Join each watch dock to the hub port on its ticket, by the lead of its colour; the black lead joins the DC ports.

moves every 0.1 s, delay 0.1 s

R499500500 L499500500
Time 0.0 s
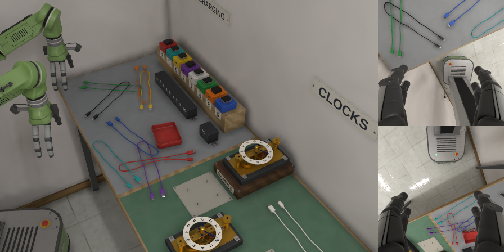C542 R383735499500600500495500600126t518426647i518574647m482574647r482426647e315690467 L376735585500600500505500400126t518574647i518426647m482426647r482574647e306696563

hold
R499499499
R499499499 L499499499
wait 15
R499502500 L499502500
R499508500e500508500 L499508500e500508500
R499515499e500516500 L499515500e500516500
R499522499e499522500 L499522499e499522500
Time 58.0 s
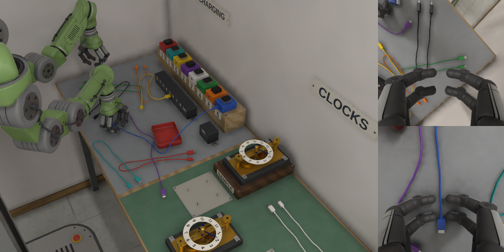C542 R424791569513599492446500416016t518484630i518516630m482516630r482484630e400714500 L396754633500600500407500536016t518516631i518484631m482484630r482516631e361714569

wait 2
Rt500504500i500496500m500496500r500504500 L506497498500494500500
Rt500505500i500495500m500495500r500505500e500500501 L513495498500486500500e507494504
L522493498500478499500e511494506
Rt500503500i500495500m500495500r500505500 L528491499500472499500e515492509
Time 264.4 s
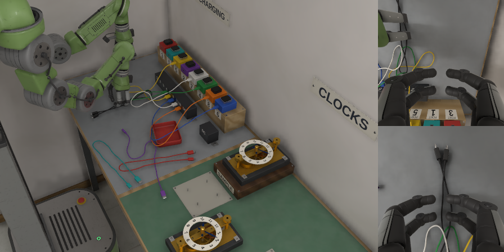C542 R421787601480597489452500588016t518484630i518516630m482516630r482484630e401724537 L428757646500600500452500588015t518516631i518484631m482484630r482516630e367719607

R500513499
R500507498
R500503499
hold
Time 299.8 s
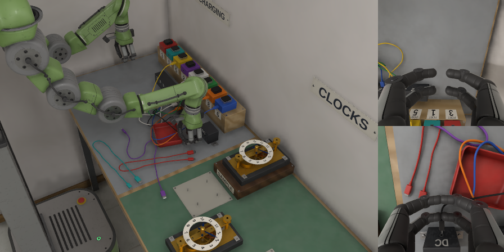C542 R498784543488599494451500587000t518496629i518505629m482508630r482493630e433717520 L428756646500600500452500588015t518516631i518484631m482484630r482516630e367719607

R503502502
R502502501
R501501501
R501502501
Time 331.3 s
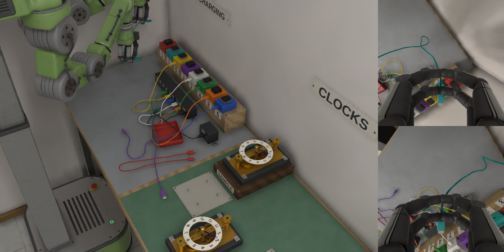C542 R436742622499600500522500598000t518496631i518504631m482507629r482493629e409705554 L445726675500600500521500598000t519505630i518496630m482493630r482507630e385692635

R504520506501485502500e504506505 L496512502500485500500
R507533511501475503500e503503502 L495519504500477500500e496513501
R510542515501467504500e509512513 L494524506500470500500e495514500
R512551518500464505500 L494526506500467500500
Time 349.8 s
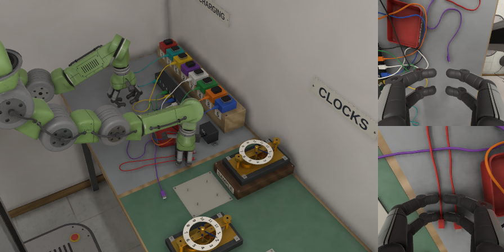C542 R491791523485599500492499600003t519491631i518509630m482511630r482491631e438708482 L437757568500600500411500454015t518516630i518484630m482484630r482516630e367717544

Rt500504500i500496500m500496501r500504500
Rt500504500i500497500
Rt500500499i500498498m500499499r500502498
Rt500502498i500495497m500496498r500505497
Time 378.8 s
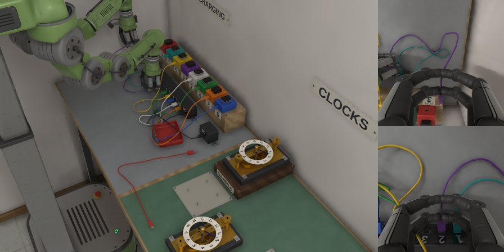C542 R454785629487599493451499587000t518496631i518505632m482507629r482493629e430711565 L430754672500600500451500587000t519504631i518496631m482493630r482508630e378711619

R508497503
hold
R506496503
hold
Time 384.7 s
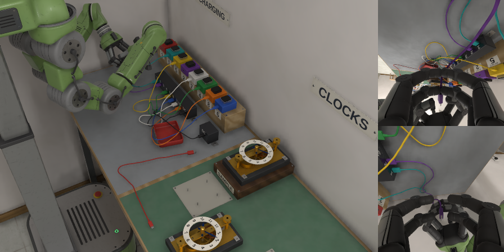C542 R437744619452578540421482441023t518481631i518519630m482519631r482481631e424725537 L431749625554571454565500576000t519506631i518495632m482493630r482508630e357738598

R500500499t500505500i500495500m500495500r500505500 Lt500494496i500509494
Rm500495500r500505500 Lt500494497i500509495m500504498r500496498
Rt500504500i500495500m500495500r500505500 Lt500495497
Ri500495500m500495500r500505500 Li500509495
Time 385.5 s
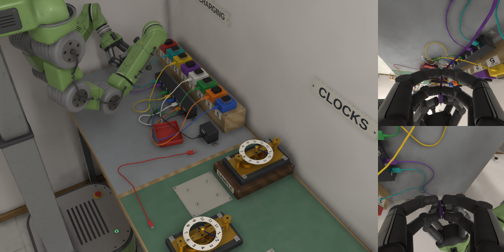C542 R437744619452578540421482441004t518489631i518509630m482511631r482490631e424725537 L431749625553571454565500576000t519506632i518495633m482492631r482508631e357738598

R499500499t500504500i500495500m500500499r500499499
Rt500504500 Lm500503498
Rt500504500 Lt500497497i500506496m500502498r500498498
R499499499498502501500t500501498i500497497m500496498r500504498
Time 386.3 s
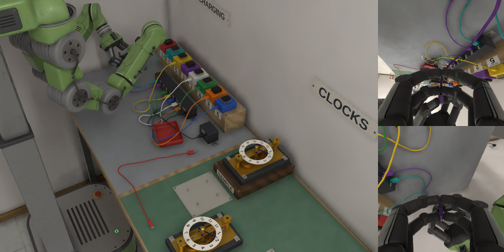C542 R436744618452578540413462469000t518492630i518505630m482510630r482490630e423726536 L431749625553571454565500576000t519507631i518495632m482492630r482508630e357738598

R495496498483528514500 Lt500498498i500504497
R495497499483528514500
R495497500482528514500
R495497500482528514500
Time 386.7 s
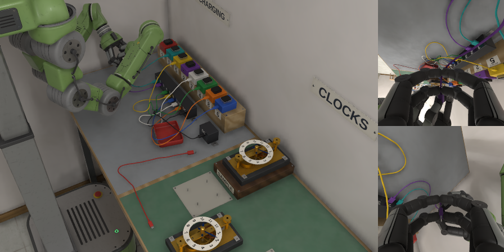C542 R434743618452579540420443517000t518492630i518505631m482510631r482490631e423726536 L431749625553571454565500576000t519507631i518495632m482492630r482508630e357738598

R495496501483528514500t500502499i500497498 Lr500497499
R496496501484526513500t500501499 Lt500498498i500503497
R497497500490516508500i500498498
R499499499497506503500 Lt500499498
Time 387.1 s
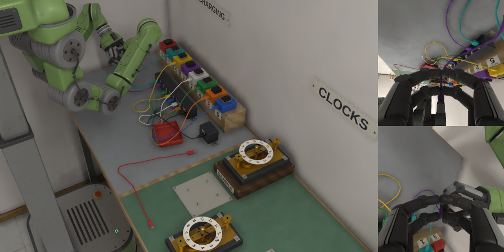C542 R432741618452579539443438555000t518492630i518504630m482510631r482490631e423727537 L431749625553571454565500576000t519507630i518495631m482492630r482508630e357738598

hold
Li500503498
hold
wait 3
R499499499t500500499i500499499m500497498r500503498
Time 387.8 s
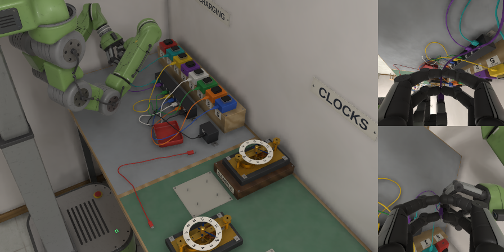C542 R432741618452578540444438555000t518492630i518505630m482510631r482490631e423727537 L431749625553571454565500576000t519508630i518495630m482492630r482508631e357738598

Rt500496500i500505500m500502499r500499499
R499499499t500491501i500512501m500506500r500494500 Li500502498
Rt500490501i500513501m500507500r500492500
R499498499m500506500
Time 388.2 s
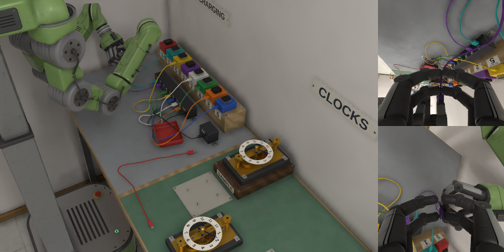C542 R432741618452578540444438555014t518484631i518514631m482515631r482486630e423727537 L431749625553571454565500576000t519508629i518495630m482492630r482508630e357738598

R500497498t500497500i500505500
R504493495t501500500i500501500
R507487492t500501500
R511481489t500501500
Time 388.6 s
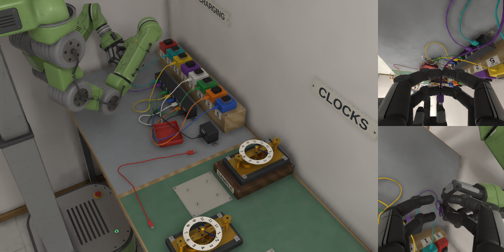C542 R434738617452578540444438555021t519482631i518518631m482518630r482482631e424726537 L431749625554571454565500576000t519508629i518495630m482492630r482508630e357738598

R513477488
R512480489
R508485492 Lt500499500
R503492495 Li500502499
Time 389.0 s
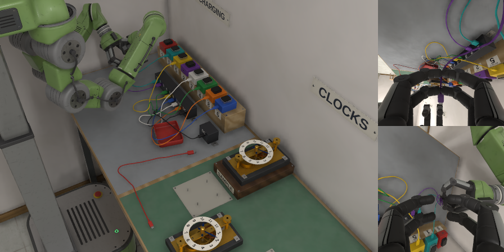C542 R439730613452578540444438555020t518482631i518518631m482518630r482482631e426720537 L431749625553571454565500576000t519508629i518495630m482492630r482508630e357738598

hold
hold
hold
hold
R506501491499501499500
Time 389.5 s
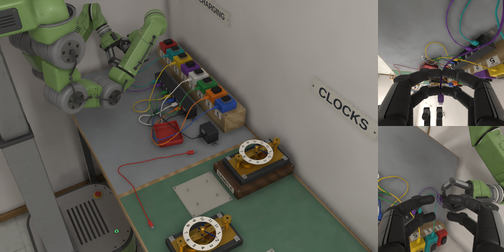C542 R439730612452578540444438555020t518482631i518518631m482518630r482482631e426719536 L431749625553571454565500576000t519508630i518495630m482492630r482508630e357738598

R512504481497502497500 L500500498501500501500
R520508468495503494500 L504500490503497504500
R526510459493504492500 L509501480506493508500
R531512451491506490500 L515502468510488515500
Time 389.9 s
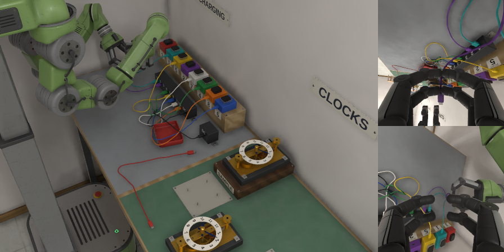C542 R447733600460584536442446561020t518482631i518518631m482518630r482482631e423713529 L433750621551576460562500579000t519508630i518495630m482492630r482508630e355738596

R534513447490506489500 L520502459513485520500
R534513449490506490500 L524502455513483522500
R532512453490505491500 L526503454512481524500
R528511460491504492500 L527503462509481523500
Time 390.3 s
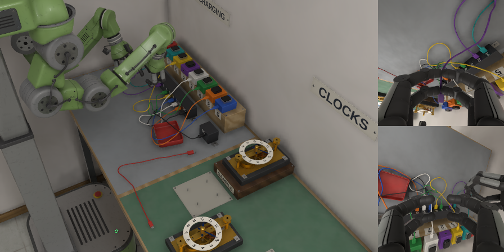C542 R462738579475593527442463573020t518482631i518518631m482518630r482482631e418707521 L442752604529595486540501592000t519508630i518495630m482492630r482508630e362736599

R524509466492504493500 L528502476506481519500i500503499
R521508469493504494500 L527502487503480517500
R520508468493504494500 L525502494502479517500
R525510461491505493500 L529503514500476514500
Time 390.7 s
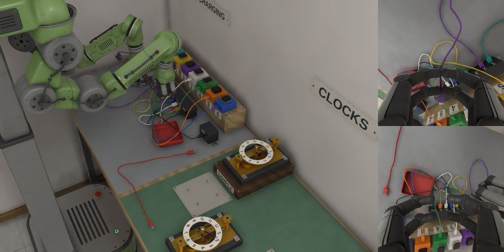C542 R472743564485597518444476579020t518482631i518518631m482518630r482482631e417706518 L454754596503600498510502599000t519508630i518495631m482492630r482508630e381721598

R532512453490506492500 L534504536498472510500
R532513453489506492500 L536505550496471506500
R529511458490505493500 L534507553496473503500
R521507469492504495500 L529512547497478501500
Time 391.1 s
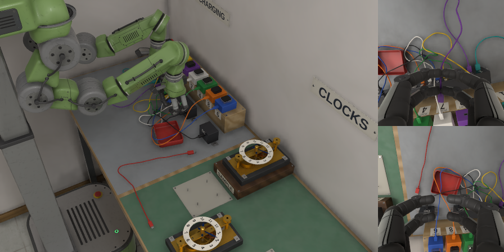C542 R486748544496600505449493586020t518482631i518518631m482518630r482482631e419708516 L469756613492599492470505595000t519508630i518495631m482492630r482508630e401715605

R513504479494503496500 L524516538497484500500
R505502489 L516517525498491500500
L509514514500496499500
L503509507
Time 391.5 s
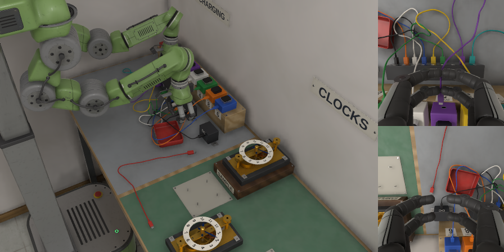C542 R490749538499600500451499587020t518482631i518518631m482518630r482482631e419708516 L477763624491599488455507589000t519508630i518495631m482492630r482508630e409716612

L500504503
L499501501500500499500
hold
L499499501
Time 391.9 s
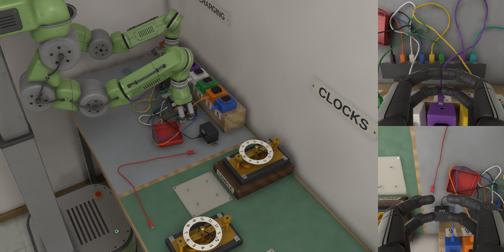C542 R490749538499600500451500587020t518482631i518518631m482518630r482482631e419708516 L478764625493599488455507589000t519508630i518495631m482492630r482508630e409717612

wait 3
L498499501i500502498
R498499501
hold
hold
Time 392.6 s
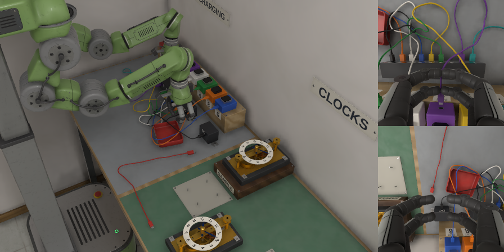C542 R490749538499600500451500587020t518482631i518518631m482518630r482482631e419708516 L478764625493599488455507589000t519508630i518495630m482492630r482508630e409717612

hold
L501498502500499500500
L504497504
L504499504501500500500
L503501502
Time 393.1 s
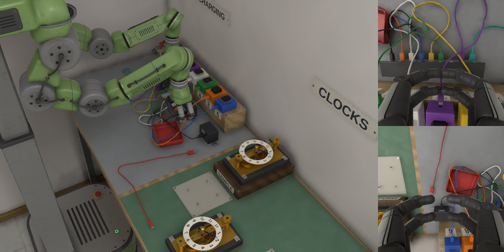C542 R490749538499600500451500587020t518482631i518518631m482518630r482482631e419708516 L479763626493599488454507588000t519508630i518495630m482492630r482508630e411716613

L501503501500500500500
L502501501
L501502501
L501502501
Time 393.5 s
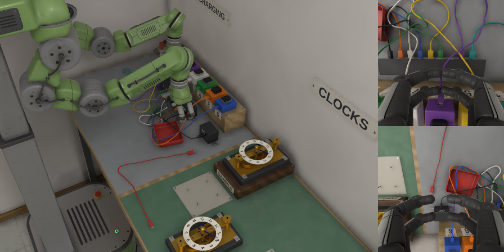C542 R490749538499600500451500587020t518482631i518518631m482518630r482482631e419708516 L480765627492599489454506589000t519508630i518495630m482492630r482508630e412715613

L501500502
L502498502i500503499
L504497503
L505496504
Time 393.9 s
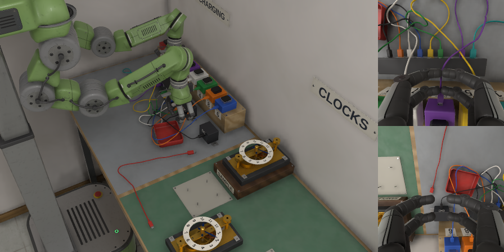C542 R489749538499600500451500587020t518482631i518518631m482518630r482482631e419708516 L481765627492599489454507589000t519508630i518495630m482492630r482508630e413714614

L506496505
L507496506
L507497506
L508497506
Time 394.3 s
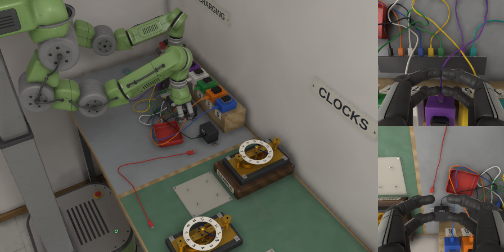C542 R489749538499600500451500587020t518482631i518518631m482518630r482482631e420708516 L482765628492599488454507588000t519508630i518495631m482491630r482509631e414713614

hold
hold
hold
Li500500498
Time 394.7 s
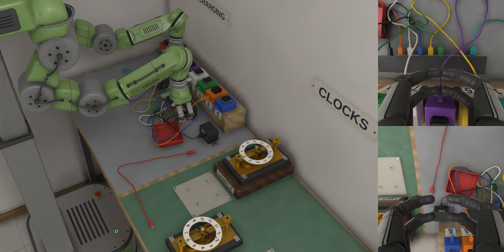C542 R489749538499600500451500587020t518482631i518518631m482518630r482482631e420708516 L483765628492599488454507588000t519508630i518495631m482492630r482509631e415713614

hold
hold
R506499491500501500500 L501498502i500501499
R513498481500502500500 L499499500500500500500t500501500i500499500m500501499r500498499
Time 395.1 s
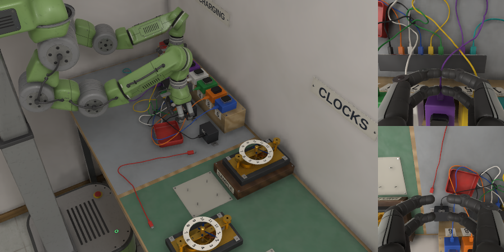C542 R489749538499600500451500587020t518482631i518518631m482518630r482482631e420708516 L483764628492599488454507588000t519507630i518494630m482492630r482509631e414713614

R523497470500504500500 L498500499t500506501i500493501m500497500r500503500
R529496460500505499500 L498498499t500511501i500488501m500493501r500507500
R528495449500506499500 L495491498t500510501i500489501m500492501r500508501
R523494443499507499500 L492481496r500508501
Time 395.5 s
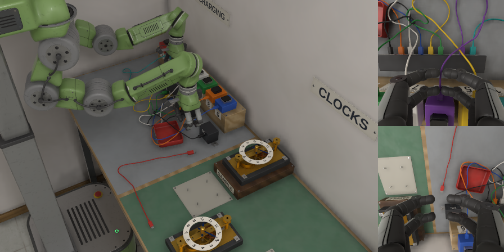C542 R500748524499600501457499590020t518482631i518518631m482518630r482482631e428706513 L482764628492599488454507588013t519515631i518486631m482488630r482511630e413713614

R521493445499507499500 L490468493500501500500t499501500i500498500r500504500
R521494452499506499500 L487461488500505500500r500501500
R518495465499504499500 L481470473501515499500i500501500
R512497477499502499500 L475486458502526499500t500499500
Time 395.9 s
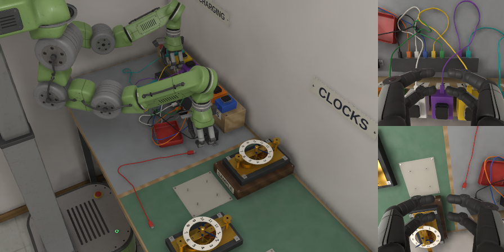C542 R510746501499600501466499594020t518482631i518518631m482518630r482482631e437704508 L478751624493599489459507591020t518518631i518482631m482484631r482517631e409709610

R505498488 L472498450502532499500i500501500
L472504448501533499500i500501500
L472507448501533499500t500499500
R499498502500501500500 L473508449501534498500i500501500
